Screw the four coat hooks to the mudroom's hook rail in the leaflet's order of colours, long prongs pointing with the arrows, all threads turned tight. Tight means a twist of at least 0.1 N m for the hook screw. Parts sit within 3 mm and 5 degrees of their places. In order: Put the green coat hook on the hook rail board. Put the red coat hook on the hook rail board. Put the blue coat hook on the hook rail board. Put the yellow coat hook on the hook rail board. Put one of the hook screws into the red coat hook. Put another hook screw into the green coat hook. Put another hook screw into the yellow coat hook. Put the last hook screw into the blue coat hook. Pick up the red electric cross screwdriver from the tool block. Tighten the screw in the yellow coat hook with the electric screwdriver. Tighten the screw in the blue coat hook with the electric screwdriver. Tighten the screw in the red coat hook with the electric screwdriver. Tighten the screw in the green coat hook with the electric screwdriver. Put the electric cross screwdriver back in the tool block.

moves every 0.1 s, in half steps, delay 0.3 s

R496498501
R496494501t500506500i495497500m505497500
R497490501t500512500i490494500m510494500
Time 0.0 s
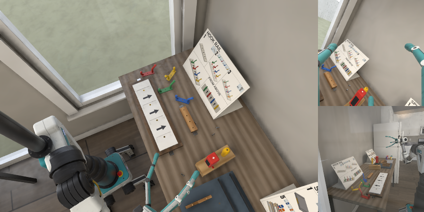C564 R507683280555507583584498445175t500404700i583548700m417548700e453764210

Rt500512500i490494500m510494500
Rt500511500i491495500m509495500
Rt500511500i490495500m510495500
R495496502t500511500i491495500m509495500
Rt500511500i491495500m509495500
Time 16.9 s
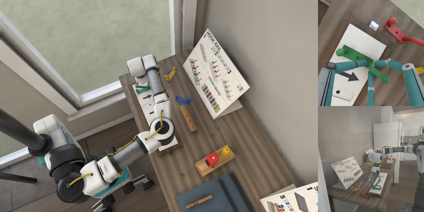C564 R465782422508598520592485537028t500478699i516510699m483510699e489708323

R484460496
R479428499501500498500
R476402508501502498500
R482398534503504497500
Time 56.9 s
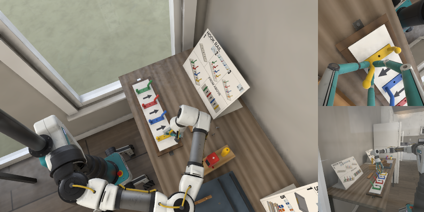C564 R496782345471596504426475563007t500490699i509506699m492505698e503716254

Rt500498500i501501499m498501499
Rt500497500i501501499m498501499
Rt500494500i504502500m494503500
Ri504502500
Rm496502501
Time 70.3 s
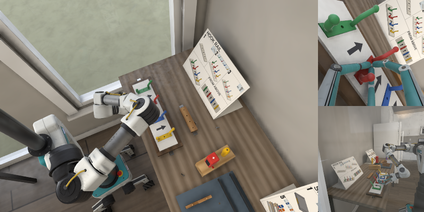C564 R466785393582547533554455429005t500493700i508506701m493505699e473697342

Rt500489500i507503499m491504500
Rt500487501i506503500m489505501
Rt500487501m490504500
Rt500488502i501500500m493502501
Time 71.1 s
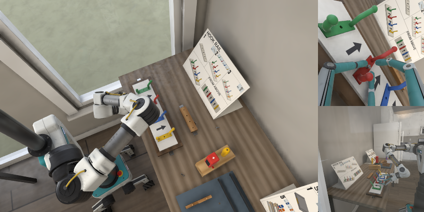C564 R466784392582546533554455429024t500484698i516509700m483511699e473697342

R507472505460484545500t500495502m501499500
R507466505454476551500m505498500
R508466507453470553500t500503500
R510466508455466554500t500506499
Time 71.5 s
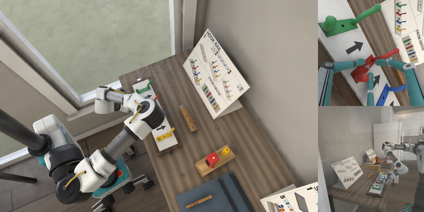C564 R466783392573562529563455436031t500476700i516509700m479511700e478692336

R512472508458464557500
R514476509462464559500t500503499
R514482509468468561500
R512488508473474558500
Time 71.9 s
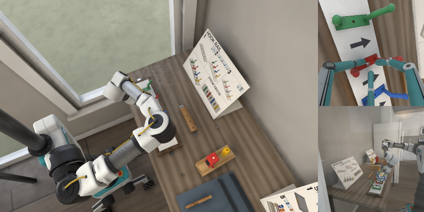C564 R466780392545588517585464462025t500479700i516509700m484509700e489686320

R510492508481482548500
R505496504488490528500
hold
R496498501499498502500
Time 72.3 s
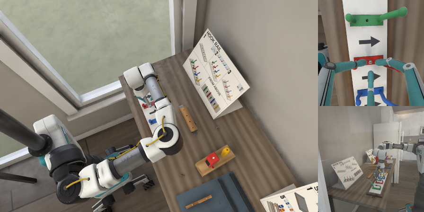C564 R467778393509600503598492483024t500481700i516509700m484509700e496692310

R496498501
hold
R498504499
R498514499
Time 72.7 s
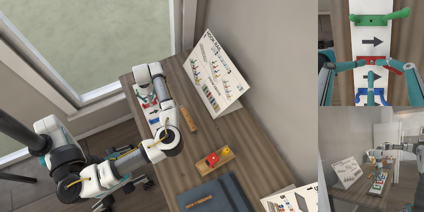C564 R467777393500600500599500486024t500481700i516509700m484509700e496695310

R498522499
R497526501
R497526501
R497526501
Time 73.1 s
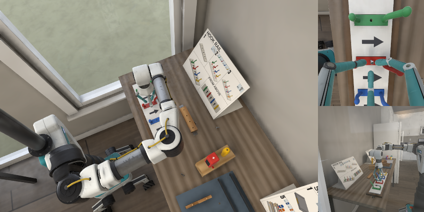C564 R467779393500600500599500486024t500481700i516509700m484509700e497696309

R497520501
hold
hold
hold
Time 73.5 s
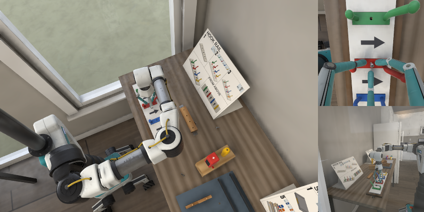C564 R467784393500600500599500486024t500481700i516509700m484509700e497699310

Rt500503500i497498500m503499500
Rt500505500i495497500m505498500
Rt500505500m505498500
Rt500503499i496498499m504497499
Rt500505499i494497498m506496498
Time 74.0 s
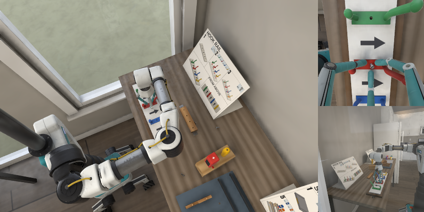C564 R467785393500600500599500486021t500483700i514508700m485508700e496699310

Rt500501500i501500500m501500500
Ri501501501
Rm499502501
R496500499m499501500
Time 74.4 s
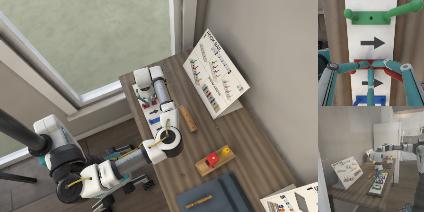C564 R467785393500600500599500486009t500489699i510505699m490505699e496699310

R497500501
hold
R499498502m500499500
R498498499
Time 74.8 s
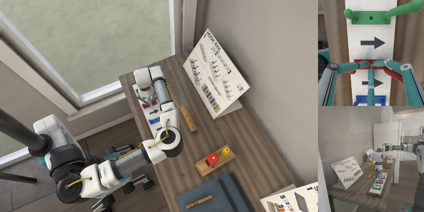C564 R466785393500600500599500486012t500488699i511506700m489507700e496699310

Ri500500499
hold
hold
hold
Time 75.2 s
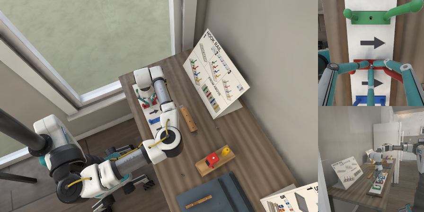C564 R467785393500600500599500486012t500488699i511506700m489506700e497700310

Ri500500501
Rt500493501i505503501m495503500
R497496501t500493500
Ri504502500
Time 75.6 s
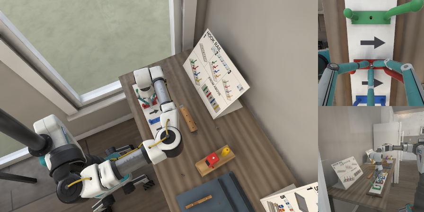C564 R467785393500600500599500486012t500488699i511506699m489506700e497699310

Rt500499500
R497492501
R497482501
R497470501
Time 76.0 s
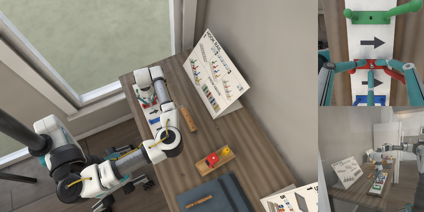C564 R467785393500600500599500486024t500481699i515509700m484509700e497699310

R496458499
R496460499
hold
R497490501
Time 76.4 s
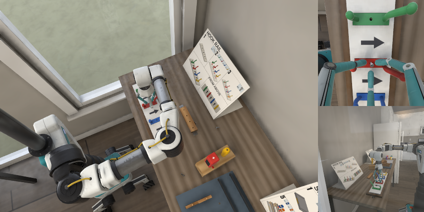C564 R467781393500600500599500486024t500481700i516509700m484509700e497698310

hold
hold
hold
R497508501
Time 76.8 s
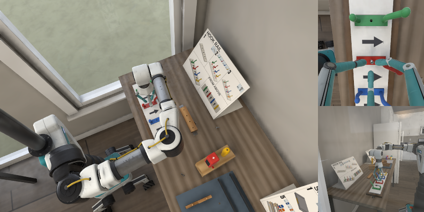C564 R467777393500600500599500486024t500481700i516509700m484509700e497696309

R497516501
R497524501498500499500
R497526501
R497526501
R497524501
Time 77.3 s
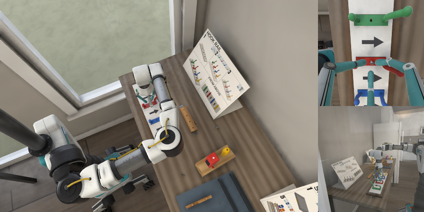C564 R467779393500600500599500486024t500481700i516509700m484509700e496696310

R498516499
hold
hold
hold
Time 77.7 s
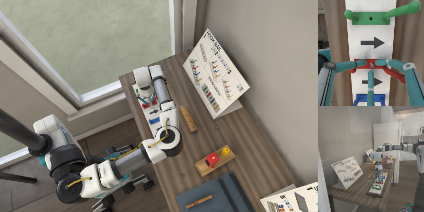C564 R467784393500600499599500486024t500481700i516509700m484509700e496699310

Rt500503500i497498500m503499500
Rt500506500i495497500m505498500
Rm505498500
Rt500505498i494497498m506497498
Rt500501500i499500500m501499500
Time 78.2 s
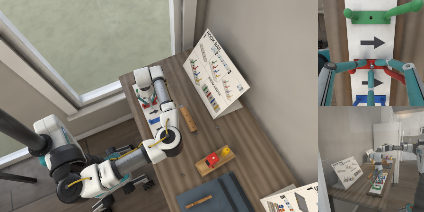C564 R467785393500600499599500486020t500483700i514508700m485508700e496700310

hold
Ri501501501
hold
R496498501
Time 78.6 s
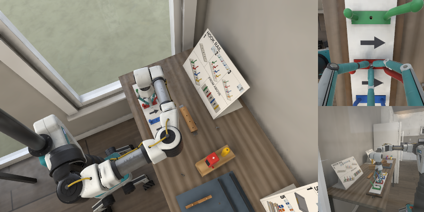C564 R467785393500600499599500486011t500488699i510506699m489506699e496700310

hold
R497498503
R499498502
R500498500
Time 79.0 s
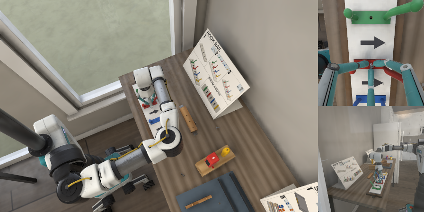C564 R466785393500600499599500486012t500488700i511507700m489506700e496700310

hold
hold
hold
R496498501t500498500i502501500m498501500
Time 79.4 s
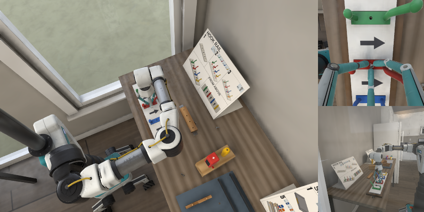C564 R467785393500600499599500486012t500488700i511507700m489506700e496700310

R496494501t500494500i505503500m495503500
R496486501
R497474501
R497464501
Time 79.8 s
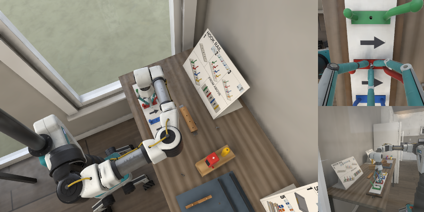C564 R467785393500600499599500486015t500486700i512507700m488507700e496700310

R497458501
R497468501
hold
R498494499
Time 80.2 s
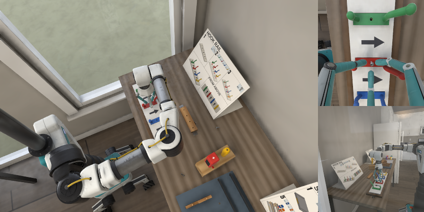C564 R467780393500600499599500486024t500482700i516509700m484509700e496698310

hold
hold
R497506501
R497514501
R497520501
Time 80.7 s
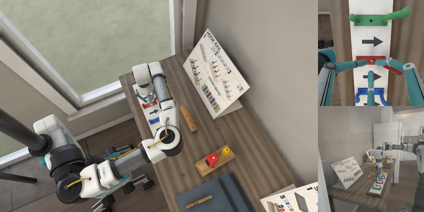C564 R467777393500600499599500486024t500482700i516509700m484509700e496696310

R497522501
R497522501
R497520501
R497514501
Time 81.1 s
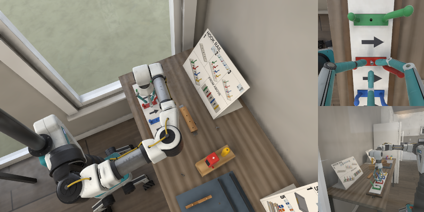C564 R467780393500600499599500486024t500482700i516509700m484509700e496697310

hold
hold
hold
Rt500503500i496498500m503498500
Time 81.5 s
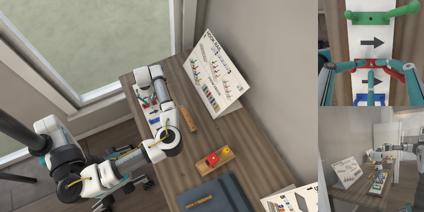C564 R467783393500600499599500486024t500482700i516509700m484509700e496699310

Rt500506500i495497500m505497500
Rt500501500i498499500m501500500
Rt500505498i493496497m506497498
Rt500502500i499499500m502499500
R496498499m501499500
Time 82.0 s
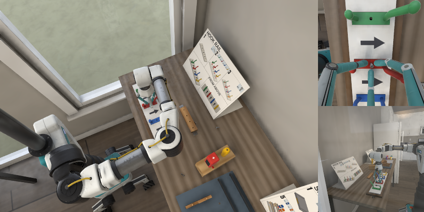C564 R467784393500600499599500486015t500486700i512507700m488507700e496699310

Ri502501501
R494498500
R493498502
hold
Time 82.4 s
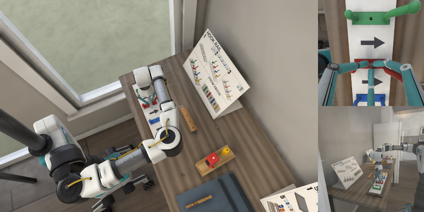C564 R467784393500600499599500486011t500488700i510506700m490506699e496699310

R496498505
hold
hold
R500498500
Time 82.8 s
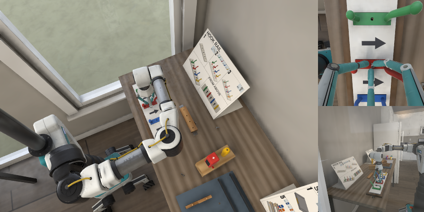C564 R466784393500600499599500486012t500488700i511506700m489506699e496699311

R501498496
hold
R501498498
hold
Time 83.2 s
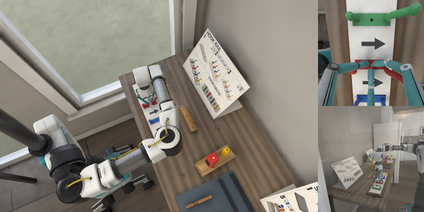C564 R466784393500600499599500486012t500488700i511506700m489506699e496699311

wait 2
Rt500497500i502501500m498501500
R497494501t500494500i505503500m495503500
R496486501i505503500
R496476501
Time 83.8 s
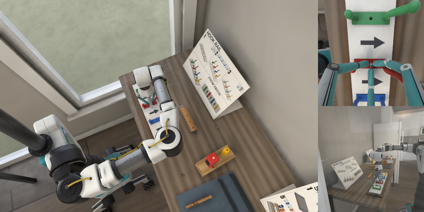C564 R467783393500600499599500486013t500487700i511506700m489506699e496699310

R496468501
R497464501
R500474500
R498486499
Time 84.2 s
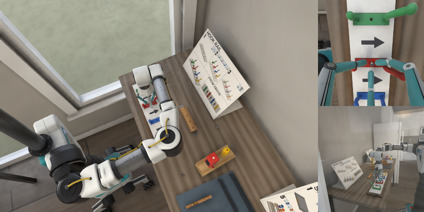C564 R466781393500600499599500486024t500482700i516509700m484509699e496698310

hold
hold
R497498501
hold
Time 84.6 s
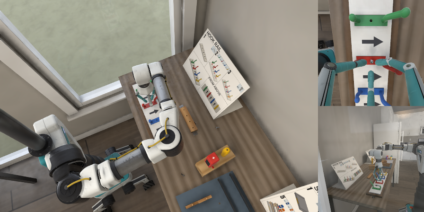C564 R467777393500600499599500486024t500482700i516509700m484509699e496696310

R497506501
R497514501
R497520501
R497522501502500501500e503510499
R497522501e503510499
R497522501e501506498
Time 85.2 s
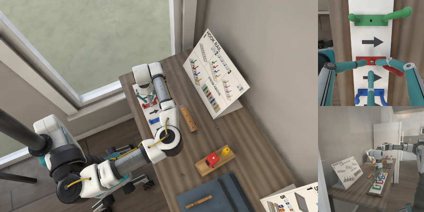C564 R467779393500600499599500486024t500482700i516509700m484509699e496697310

Re500508500
hold
hold
R498500499
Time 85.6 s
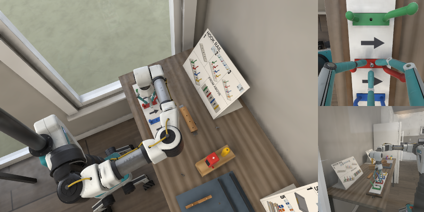C564 R467783393500600500599500486024t500482700i516509700m484509699e496698310

hold
Rt500503500i497498500m502499500
Rt500506500i495497500m504498500
hold
